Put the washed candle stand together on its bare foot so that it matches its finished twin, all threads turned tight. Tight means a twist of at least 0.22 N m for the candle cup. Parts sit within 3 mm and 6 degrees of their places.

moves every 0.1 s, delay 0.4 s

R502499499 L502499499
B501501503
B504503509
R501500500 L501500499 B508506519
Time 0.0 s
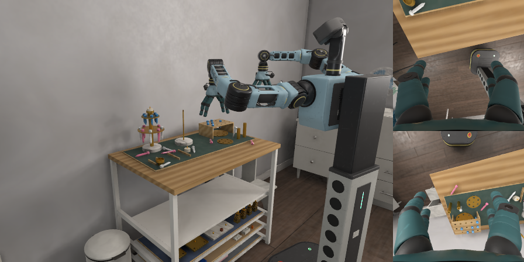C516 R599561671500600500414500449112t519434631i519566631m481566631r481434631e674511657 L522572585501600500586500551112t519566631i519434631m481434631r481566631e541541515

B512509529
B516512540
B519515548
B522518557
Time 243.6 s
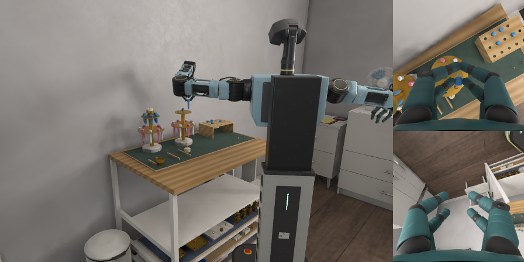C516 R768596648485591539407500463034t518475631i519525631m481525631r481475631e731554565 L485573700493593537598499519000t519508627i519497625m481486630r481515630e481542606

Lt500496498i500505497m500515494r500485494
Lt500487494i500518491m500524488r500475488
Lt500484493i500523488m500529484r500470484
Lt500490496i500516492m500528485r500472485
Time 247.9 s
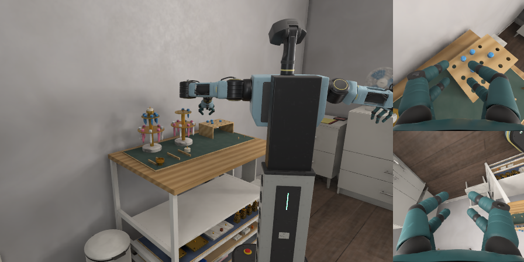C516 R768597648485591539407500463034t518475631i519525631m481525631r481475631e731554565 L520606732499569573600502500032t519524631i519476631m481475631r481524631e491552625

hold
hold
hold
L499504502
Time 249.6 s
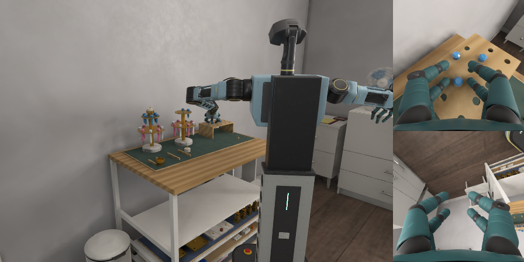C516 R768597648485591539407500463034t518475631i519525631m481525631r481475631e731554565 L528620740505561579600500493032t519524631i519476631m481475631r481524631e497559631

Lt500498499i500503499m500503499r500497499
Lt500493497i500513495m500513495r500486495
Lt500488494i500520490m500522490r500478490
Lt500487494i500520490m500523489r500477489
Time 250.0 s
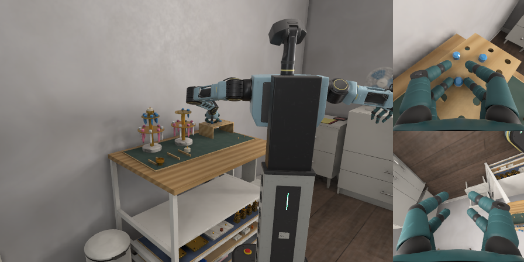C516 R768597648485591539407500463034t518475631i519525631m481525631r481475631e731554565 L528620740505561579600500493018t518517631i519482631m481483631r481518631e497559631

Lt500492497i500512494m500522490r500478490
Lt500499500i500503499m500517493r500483493
Lt500505503i500493504m500507498r500493498
Lt500508503i500490504m500503499r500497499
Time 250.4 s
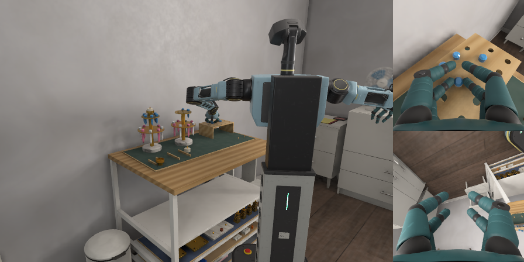C516 R768597648485591539407500463034t518475631i519525631m481525631r481475631e731554565 L528620740505561579600500493000t519508627i519495626m481485630r481515630e497559631

Lr500497499
Lt500500499i500499500m500509497r500491497
Lt500493497i500509496m500515494r500485494
Lt500489496i500515493m500521491r500479491
L500498499t500491496i500514493m500522489r500478490
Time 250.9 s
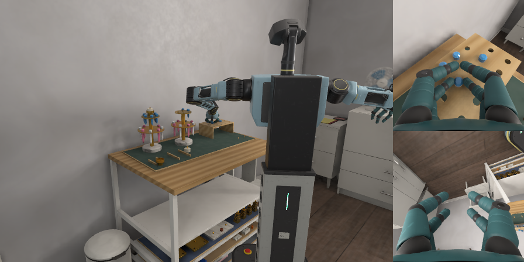C516 R768597648485591539407500463034t518475631i519525631m481525631r481475631e731554565 L528620740505561579600500493007t519513630i519490628m481484631r481516631e497559631

L500491499t500495499i500508497m500521491r500480491
L500482499t500502501i500498501m500512495r500489495
L499469499t500507503i500490504m500503499r500497499
L499459499t500507504i500489505m500500501r500499501
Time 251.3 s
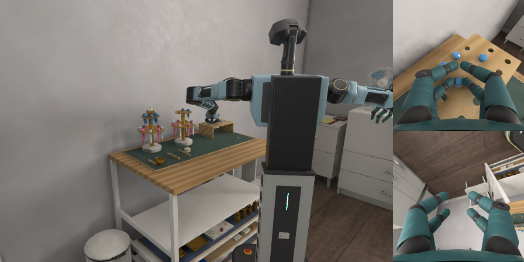C516 R768597648485591539407500463034t518475631i519525631m481525631r481475631e731554565 L528620740505561579600500493000t519508627i519496626m481485631r481515630e497559631

L499451499500501500500t500505503i500492504
L496448497499501500500e491479493
L483446490497504501500m500502500r500497500e486474487
L466445482495507501500m500503499e480475477
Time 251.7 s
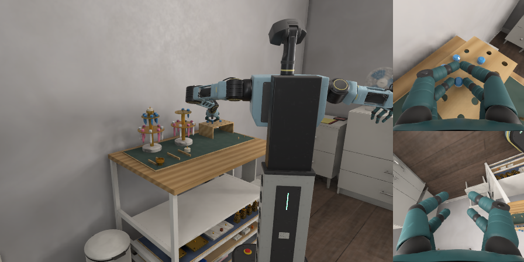C516 R768597648485591539407500463034t518475631i519525631m481525631r481475631e731554565 L528614740505561579600500493004t519512629i519492628m481485631r481516631e495556630

L451446473494510501500r500497499e475478467
L442447466493513501500m500504499r500496499
L437449461495514501500m500504499
L436451458497516500500r500496498
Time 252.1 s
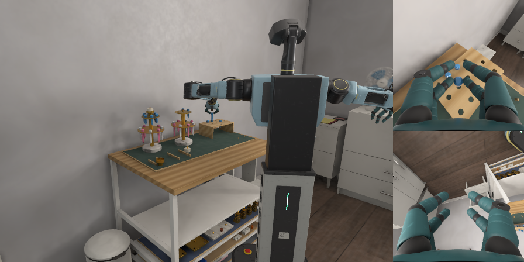C516 R768597648485591539407500463034t518475631i519525631m481525631r481475631e731554565 L526598739506562578600501492013t518515631i519486631m481483632r481516632e491549626

L435454455499516499500m500505498
L435457452500517499500r500496498
L434463448502518498500
L434471445503519498500m500505498r500495498
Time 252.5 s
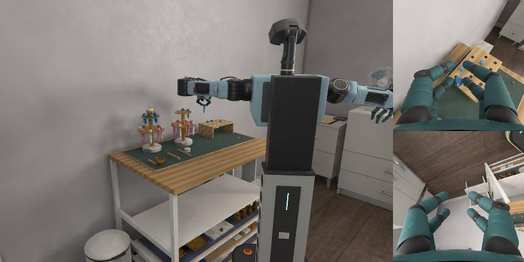C516 R768596648485591539407500463034t518475631i519525631m481525631r481475631e731554565 L506580728516568572597501477013t518515631i519486631m481484632r481516632e483544612

L437488445505519497500
L443503447505517497500m500506498r500494498
L456513457504514497500
L469516469503510498500
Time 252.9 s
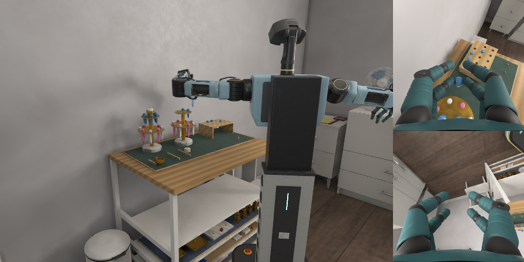C516 R768597648485591539407500463034t518475631i519525631m481525631r481475631e731554565 L486568712530566569592500460013t518515631i519486631m481484631r481516631e479543599

L482512482r500494498
Lr500493498
L497503496m500507498
hold
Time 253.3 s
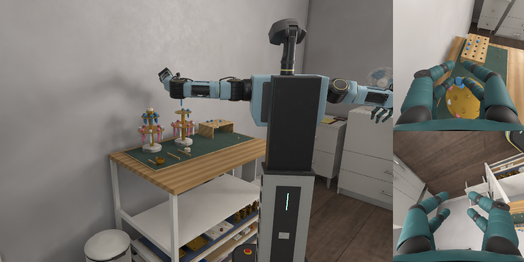C516 R768596648485591539407500463034t518475631i519525631m481525631r481475631e731554565 L472570698543562566584500446013t518515631i519486631m481484631r481516631e478544592

Lr500493498
hold
hold
L500503499498500501500m500508498r500492498
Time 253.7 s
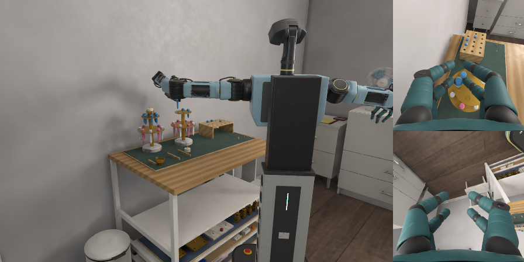C516 R768596648485591539407500463034t518475631i519525631m481525631r481475631e731554565 L470572696544561565583500444013t518515631i519486631m481484631r481516631e478544591

L501507499496500502500
L501511499
L501513499498500502500m500508497
L500514499
L500514499m500509497r500491497
L500515499
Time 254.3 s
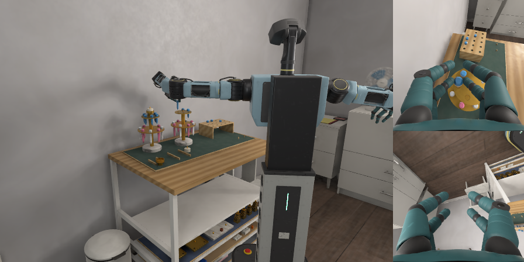C516 R768596648485591539407500463034t518475631i519525631m481525631r481475631e731554565 L470573696544564564583500444013t518515631i519486631m481484632r481516632e478544592

L500516499m500509497
L500517499
L500517499r500490496
L500517498m500509496
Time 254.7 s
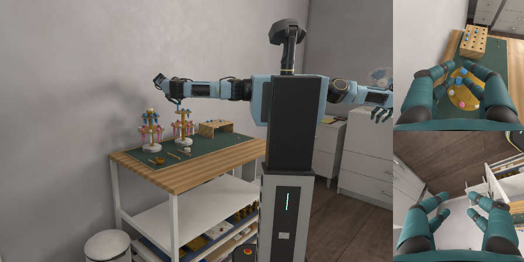C516 R768596648485591539407500463034t518475631i519525631m481525631r481475631e731554565 L470578696543565563583500444013t518515631i519486631m481485632r481516632e478544592

L499515498t500505500i500494500m500503497r500496497
L499511498t500510500i500489500m500497497r500503497
Lm500496497r500505497
Lm500495498r500506498
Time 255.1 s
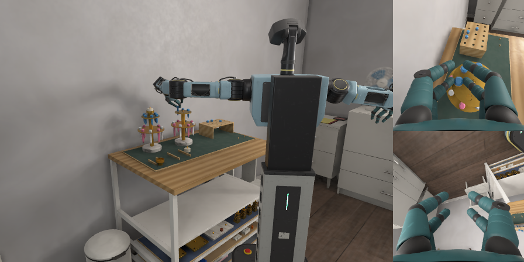C516 R768596648485591539407500463034t518475631i519525631m481525631r481475631e731554565 L470583696543565563583500444013t518515631i519486631m481485632r481516632e478544592

Lm500494500r500506500
Lm500494502r500505502
Lr500504502
hold
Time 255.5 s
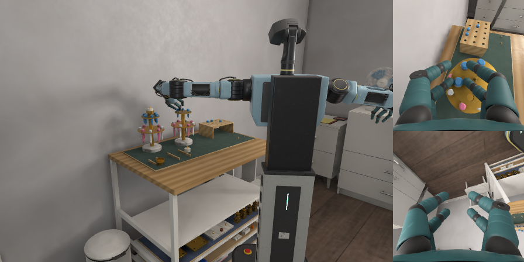C516 R768596648485591539407500463034t518475631i519525631m481525631r481475631e731554565 L470587696543565563583500444032t519524631i519476631m481481629r481519629e478544592

Lm500499501
hold
hold
L499493497
